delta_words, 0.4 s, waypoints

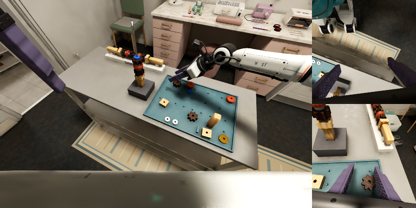R 99 426 476, -54 74 40, 60 0 80, 54. L -269 172 159, 0 100 0, -99 0 -10, 128. Camera 1257, 0 82 57, 100 0 0

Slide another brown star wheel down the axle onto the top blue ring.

R right 25 down 35 away 11 cw 3 L right 0
